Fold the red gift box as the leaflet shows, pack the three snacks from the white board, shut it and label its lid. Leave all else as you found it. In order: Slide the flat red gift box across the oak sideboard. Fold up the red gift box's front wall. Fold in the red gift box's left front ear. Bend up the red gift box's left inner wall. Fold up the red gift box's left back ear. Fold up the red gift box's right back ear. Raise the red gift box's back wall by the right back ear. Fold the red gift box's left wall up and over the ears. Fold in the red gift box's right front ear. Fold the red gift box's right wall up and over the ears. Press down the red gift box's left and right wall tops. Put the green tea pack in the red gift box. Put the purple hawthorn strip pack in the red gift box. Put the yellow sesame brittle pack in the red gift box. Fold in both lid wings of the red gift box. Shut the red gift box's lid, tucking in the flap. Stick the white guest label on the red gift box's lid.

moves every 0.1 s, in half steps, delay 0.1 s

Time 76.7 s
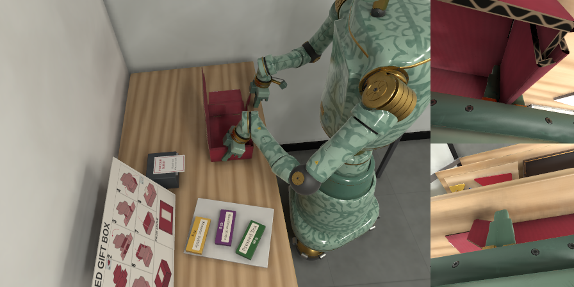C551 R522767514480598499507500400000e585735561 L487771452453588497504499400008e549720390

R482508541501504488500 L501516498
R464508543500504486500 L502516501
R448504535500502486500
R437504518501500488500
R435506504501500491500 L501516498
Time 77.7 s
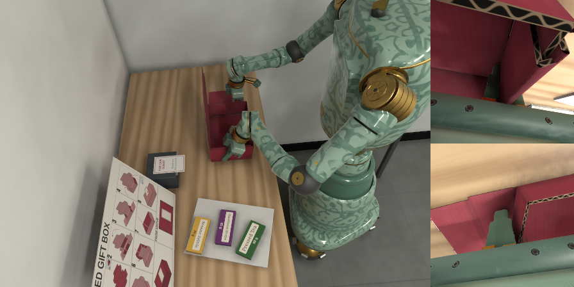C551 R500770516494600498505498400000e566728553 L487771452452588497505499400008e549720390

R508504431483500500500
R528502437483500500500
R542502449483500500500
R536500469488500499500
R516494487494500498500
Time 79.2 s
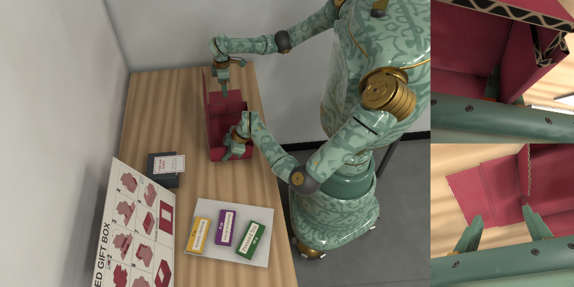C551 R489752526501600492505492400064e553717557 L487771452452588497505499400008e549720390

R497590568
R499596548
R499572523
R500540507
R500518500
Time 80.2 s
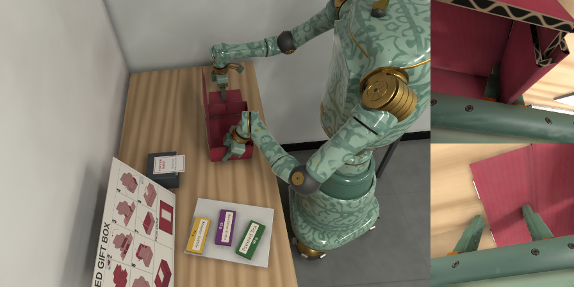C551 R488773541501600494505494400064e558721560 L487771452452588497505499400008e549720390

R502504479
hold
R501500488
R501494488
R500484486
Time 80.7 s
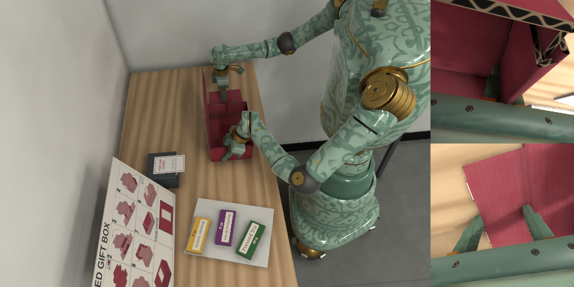C551 R488773539501600495505495400065e558721559 L487771452452588497505499400008e549720390

R501476484
R501472481
R500470476
R499468473
R499468466
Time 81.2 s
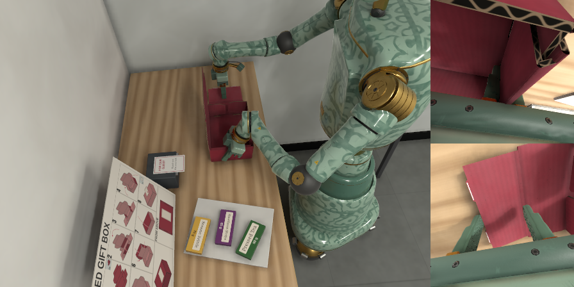C551 R488767538501600495505495400065e557720559 L487771452452588497504499400008e549720390

R501468460
R500470454491498499500
R500474450487498498500
R502480443481498499500
R502486439480498501500
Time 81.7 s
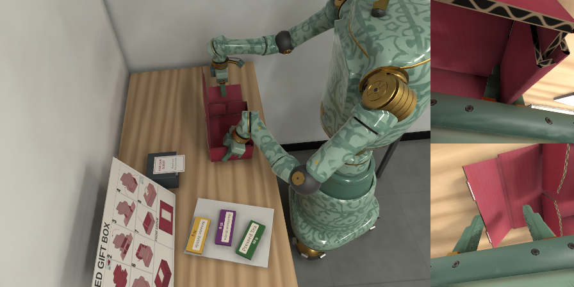C551 R488758531501600493505493400064e555718557 L487771452452588497505499400008e549720390

R502496439479498498500
R500504442481498499500e502512472
R500512450483498500500
R500514464486500500479
R499492509
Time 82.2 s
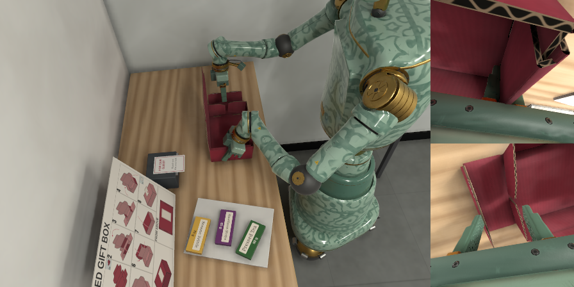C551 R489755517501598479506479402063e554720552 L487771452452588497505499400008e549720390

R495468550493500503481
R492470577492502512500
R487492580488506521485
R485510579486508524500e548528532
R483516575485508526491e549530524
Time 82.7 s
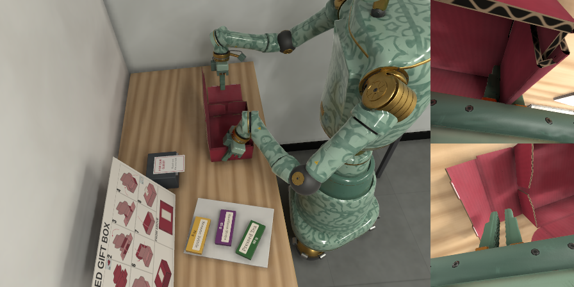C551 R487751529493596471505472404009e558720561 L487771452452588497505499400008e549720390

R484524566482510527500e551528517
R485530558482510527500
R488542543480510525500
R487552523480512525500
R488564497480512525500
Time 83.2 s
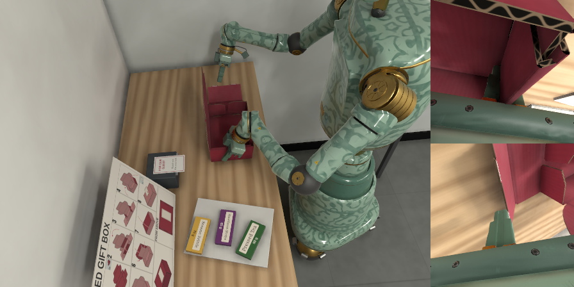C551 R484758546469585458505457410000e571727565 L487771452452588497505499400008e549720390

R490566479483512522500
R496544478488508514500
R498518489
hold
hold
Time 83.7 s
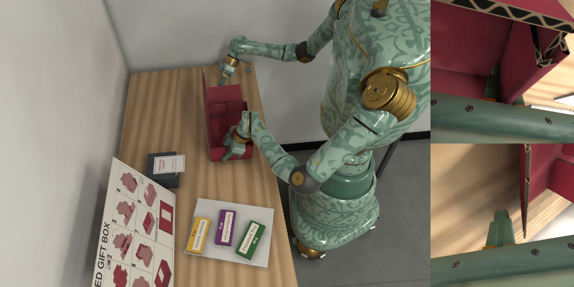C551 R482770544453574451505447415000e579734559 L487771452452588497505499400008e549720390

R502500472496502499500
R504496447489502498500
R505478446478500497500
R501458460467500499510e496502488
R500448461462500499507e496502488
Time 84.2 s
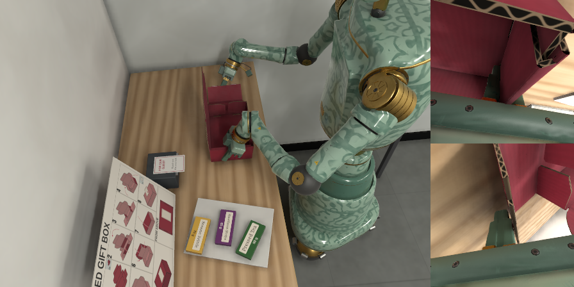C551 R483768536453570446504441420000e580735556 L487771452452588497505499400008e549720390

R501448452465500498529
R499460444478498500500
R500474435490498501533
R502488429
R502498429
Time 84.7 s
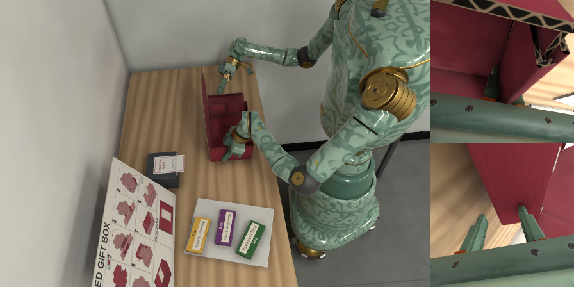C551 R483756523454556431504424435051e579736552 L487771452452588497505499400008e549720390

R504504430e506510456
R503506435503500499500e504508455
R501508455517500500500
R498510477531500501504
R500510483538500501500
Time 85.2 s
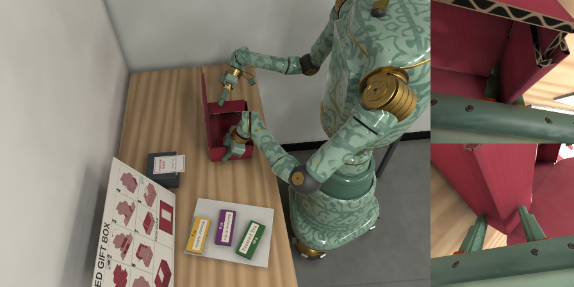C551 R484756507454557432504425434051e580738543 L487771452452588497505499400008e549720390

R500510486538498501500
R499512487538498501500
R499512490538498501497
R498514492538498501500
R498516492538498501500
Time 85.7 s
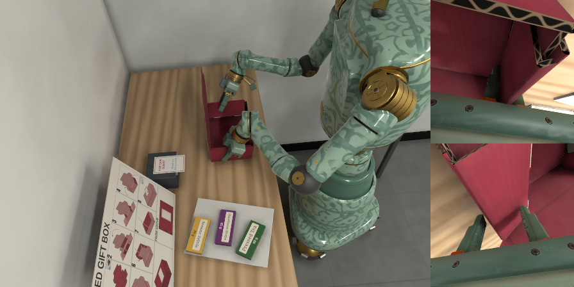C551 R484758505452578459505456410054e578737540 L487771452452588497505499400008e549720390

R499518494538500501497
R498522496538500501492
R498526499539498500500
R500532500534498499490
R498538513520500499491
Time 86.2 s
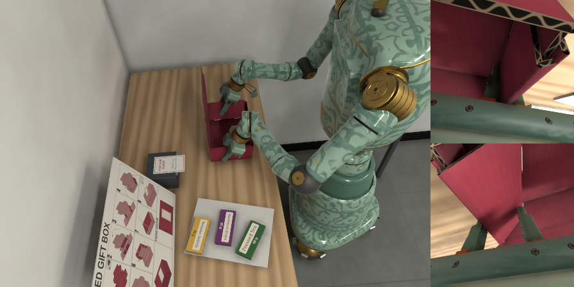C551 R484761505450586490505492400046e576736536 L487771452452588497505499400008e549720390

R499544519504498498490
R499538519501498498486
R500528514504500498479
R500528507507500497500
R499530502507500497496
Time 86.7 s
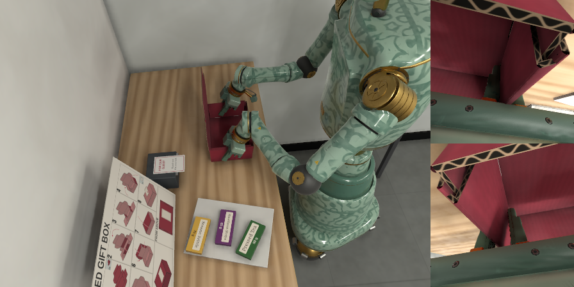C551 R484767508450586498505501400018e576736538 L487771452452588497505499400008e549720390

R501530503
R502528501506500499500
R502528501
R502530501507500497505
R501528503508500498500
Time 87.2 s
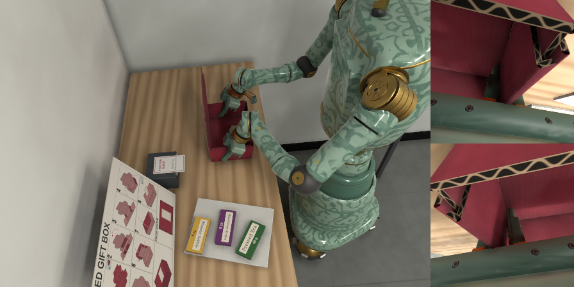C551 R484770509450587501505504400016e576736538 L487771452452588497505499400008e549720390

R498524506509500501500
R498520503
R498516503502500504479
R497514501498502503500
R497512501
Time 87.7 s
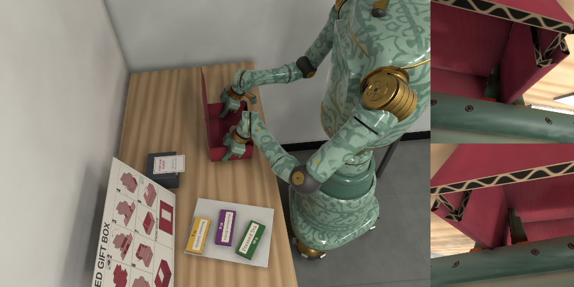C551 R484770509452587503506507400020e575736538 L487771452452588497505499400008e549720390

R498512499504500505500
hold
hold
R497504501509500504500 L503506499
R496498502508500506511 L503498499489502505512
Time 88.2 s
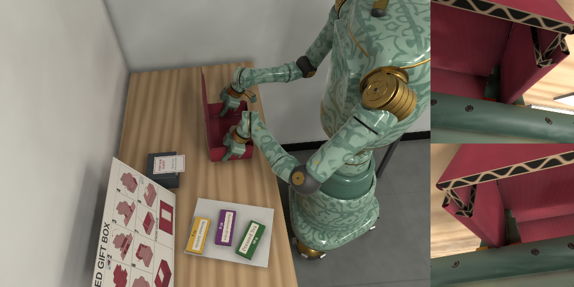C551 R484770509452588498505501400009e576736538 L487771452452588497505499400008e549720390

R496496507514500504500 L503494495483502503500
R498500513518500505500 L502496489481502504500
R498504513 L501500488
R499506512 L500504493
R500512507504500501500 L501510496
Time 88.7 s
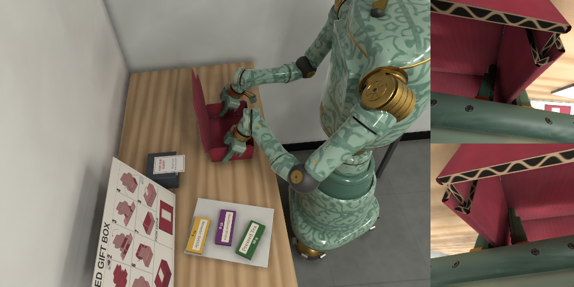C551 R484769510450587504506507400020e576736538 L488770451451587491504491400021e549720392

R500518507 L499516497497500501500
R500522507 L499520497
R500526507 L499522497
R500528507 L499524497
R500530507 L498526499
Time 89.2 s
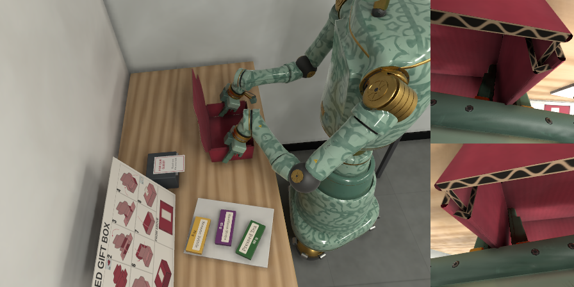C551 R484770510451587504506508401020e575736538 L488771451451587490504490401020e549720392

R499532504499502502500 L497528501501500503500
R498534503 L499530502502500504500
R499534502498500503500 L498530503502500504500
R497532501498500503500 L498530503502500504500
L496528502
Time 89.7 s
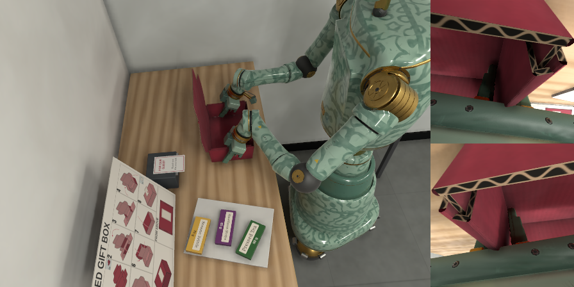C551 R484771510452588502506506400020e575736538 L488772451453588492503493400020e549720392

hold
L496526499497498508500
hold
hold
hold
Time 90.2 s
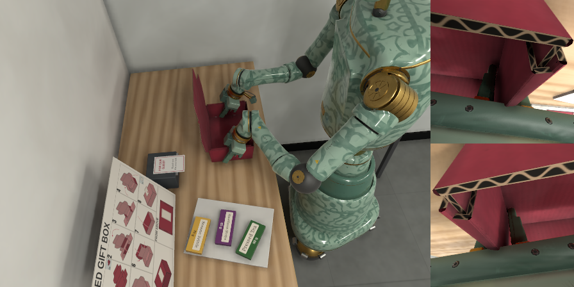C551 R484771509453588501507505400020e575736538 L488772451453588494503494400020e549720392

hold
hold
hold
R497530505501502506500
R497522505503502507516
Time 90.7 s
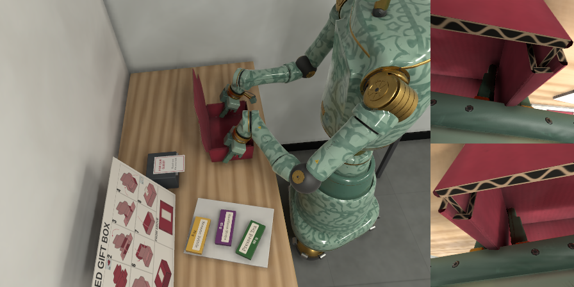C551 R484771509453588501507505400020e575736538 L488772451453588494503494400020e549720392

R497506505507500507500
R503478502503500502507
R515440496493500496500
R522412496488498492500
R520406499491490492500
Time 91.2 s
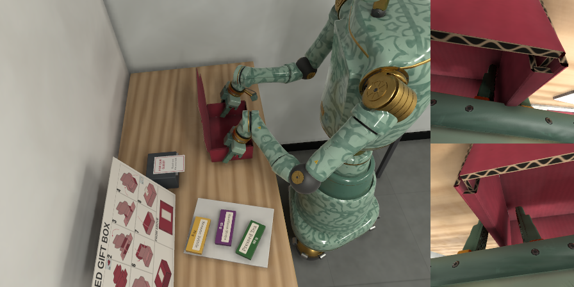C551 R486765509454589501507505400043e575736535 L488772451453588494503494400020e549720392

R510418507494476494500e480490484
R496440514496460499500
R484462520495448504500
R480474523491444506500
R481478521491444506503
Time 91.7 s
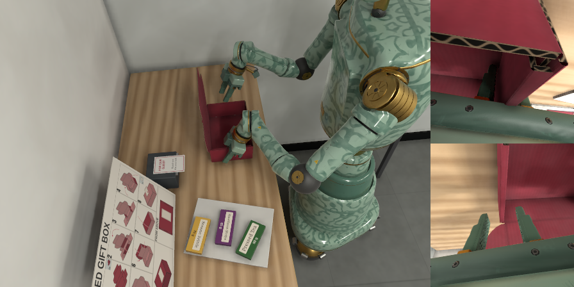C551 R488746511459590484533498406043e571734534 L488772451453588494503494400020e549720392

R482480519493444507500
R481480521493444507500
R481480521492446509500
R484480520492446509500
R484480520493446507500
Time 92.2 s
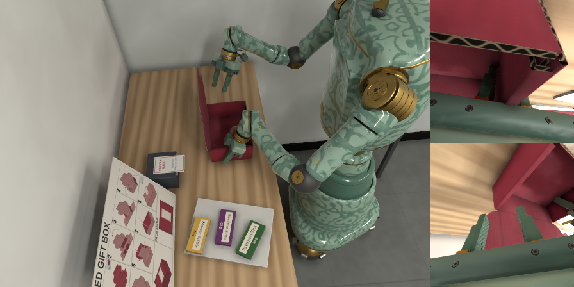C551 R484740516467585458576497435046e564729547 L488772451453588494503494400020e549720392

R483478522493444507500e460462524
R484478523491444506500e456458519
R483480522491446506500
R477480523493446507500
R458478520494454508500
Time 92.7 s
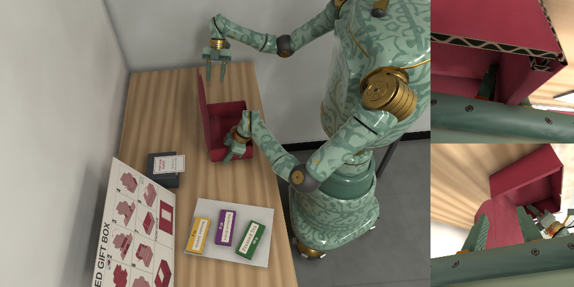C551 R481734522488579440598500480046e554719554 L488772451453588494503494400020e549720392

R434480511497470505500
R430486504498482503500
R458494501
R486500500
hold
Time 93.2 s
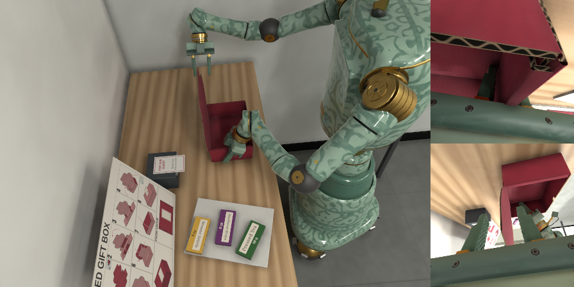C551 R469730524501577436600504507046e538698551 L488772451453588494503494400020e549720392

hold
hold
hold
R493504503
R493506503
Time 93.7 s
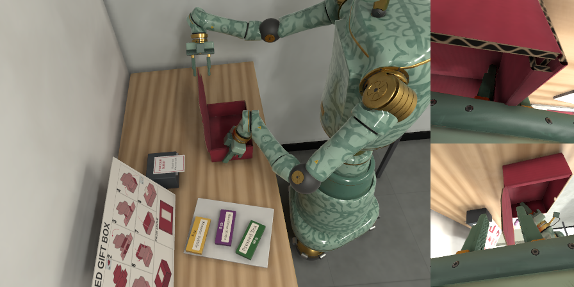C551 R468730524500577436600505506046e539699551 L488772451453588494503494400020e549720392

hold
R496504499
hold
hold
R527510499502510497500
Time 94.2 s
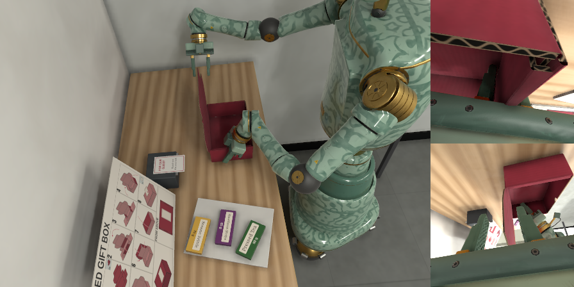C551 R468730524500577436600505506046e538698551 L488772451453588494503494400020e549720392

R558520496503520495500
R566528491504532493500 L496524499
R546528482506544492500e569584498
R526528476506554492500e560568483 L496522499
R515528474507558490500e552554477
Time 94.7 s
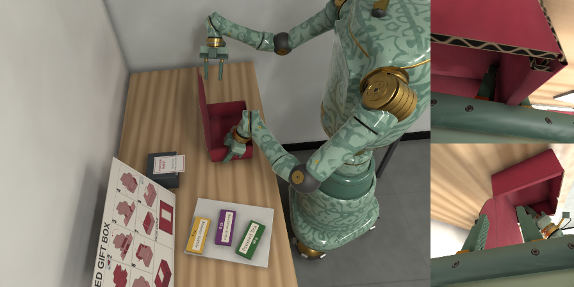C551 R480735522486580441598501478046e552717553 L488772451453588494503494400020e549720392

R513526477507558490500e546544475 L497520498
R513526477508556491500e542538470
R512526479508556491500e537534467
R512526479508558491500e533528462 L496518499
R512526479508558491500e530524460
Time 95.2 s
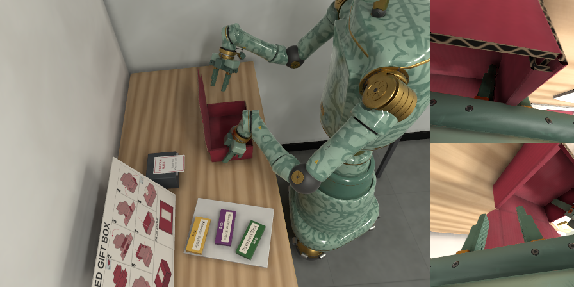C551 R484741516466585460572497431046e564729546 L488772451453588494503494400020e549720392

R513524480507558493500e527520456 L497516501
R513528480507558493500
R513530480508558491500 L497516501
R510544482507554493497 L497514501
R500566486507546497500
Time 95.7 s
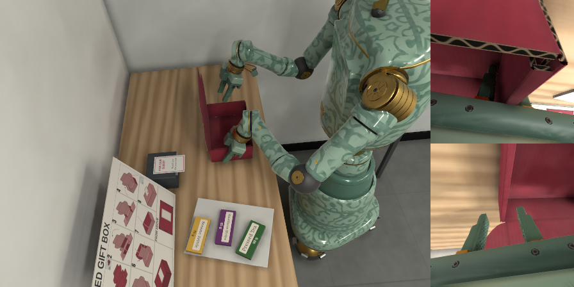C551 R488748511458590487527498404045e571734534 L488772451452588493503494400020e549720392

R486588496510532507489 L497512501
R474600507514516514500
R475584512514506514488 L497512501
R485552512509502508500
R493526510
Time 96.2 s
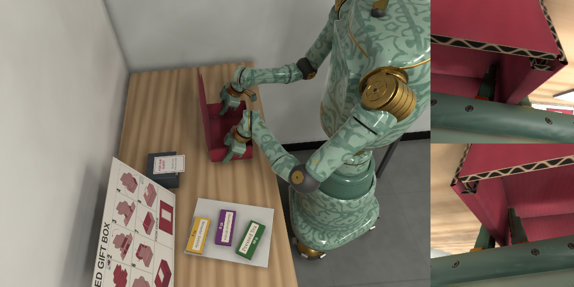C551 R484769510451587505506509401020e576737536 L488771451452587493503494400020e549720391

R497518508500500500500
R499520509 L498512499
R499524509
R497528508
R497530508
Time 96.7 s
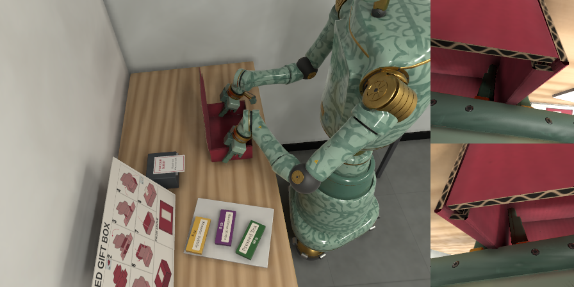C551 R484771510451587505505508401020e576737536 L488771451452587493503494400020e549720392

R497530508
R497532505499500502500
R495532504496500502500
R496534502
R496534502498500503500
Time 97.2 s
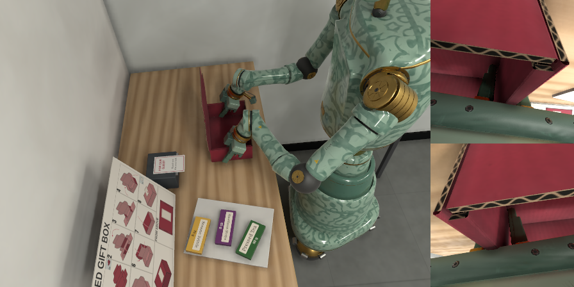C551 R484771510452588503506506400020e576736536 L488771451452587492504493400020e549720392

hold
hold
R496516507503498507516e508504520 L501506498495498504515e498498499
R500496507506498506522e509504516 L505492496494498501527e498498499
R512460501499498502500 L514460500503498492500e496492492
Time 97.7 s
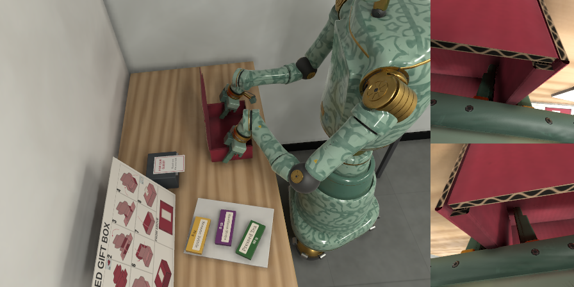C551 R484771510453588503506507400042e575736536 L488771451452587491504492400038e549720392

R524420492489498495500 L524422507513498480510e489482488
R529396493487494491500 L532404507514498476500e480472491
R526400501491486492500 L532408495510496475504
R510422509495468497500 L527434463505486479500
R499444516493452503503 L524462429503474485500
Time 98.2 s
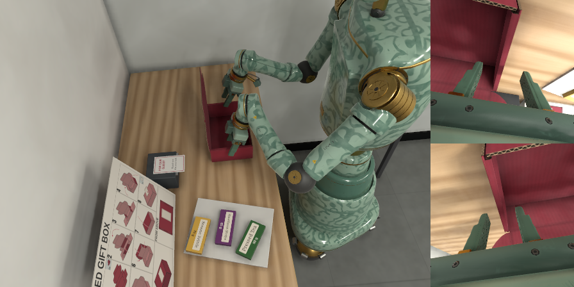C551 R490751510458591494513499401042e575736529 L495752451469595497506499400062e545715390

R490462522492444504500 L519484407504466491500
R488470521491444506500 L519498400503464495503
R487476520493444507500 L516504397502464497500
R488476521493444507500 L516506397502464497500
R488476521491444506500 L517506400501466496500
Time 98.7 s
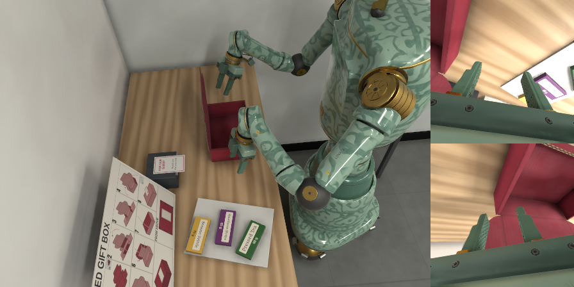C551 R487742515463587468559496420045e569733538 L500750426477597492536501407065e551710373

R488476521490444508500 L518506399501464496504e546480439
R490476522490444508500 L517506400502464497500e548478443
R492476523491444506500 L516506397502466497500e548472446
R492474523491444506500 L515506399502466497500
R489474524491446506500 L517506400502464497503
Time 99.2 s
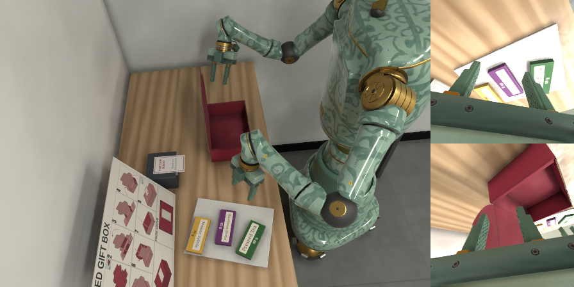C551 R484736520481582446592496460045e560725549 L504751399484598487563501423069e563703357

R484474523490446508500e455442542 L517506400502464497500
R474474524492448509500e448430535 L517506400501464496500
R448472520494460506500e431414502 L518506399501464496500
R428472510496476502500 L516504407501468498500
R450482500499488502500 L510502439501480498500
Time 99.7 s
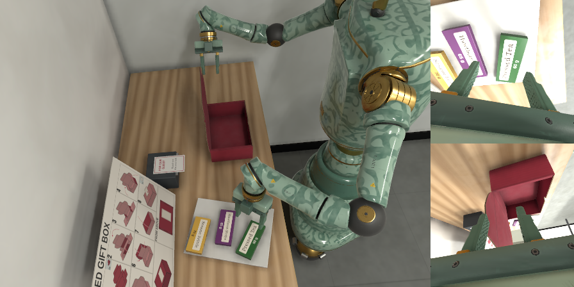C551 R475729526502577436600500504045e546708556 L508753373492598485585499448072e574693346

R482494498 L505500479500492500503
hold
hold
hold
hold
